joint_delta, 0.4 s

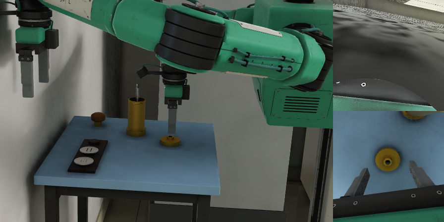R joints 85 25 -95 130 -98 88 -77, 364 -40 58, 0 0 -100, 3 -100 0, 80. L joints 109 50 -96 85 101 -100 35, 640 353 261, 0 0 -100, 0 -100 0, 110. Torso joints 540. Camera 335 1450 557, 3 -95 -30, -100 -4 4

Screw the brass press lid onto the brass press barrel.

R489500490494483494496500
